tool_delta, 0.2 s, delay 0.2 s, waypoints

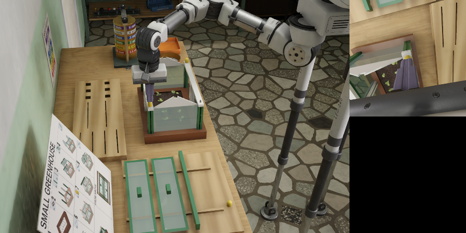R -76 823 1177, 0 100 0, -99 0 -16, 0. Base. Camera 1013, 1 61 79, 100 -1 0

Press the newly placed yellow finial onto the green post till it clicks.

R500500505500500500500 B500500500
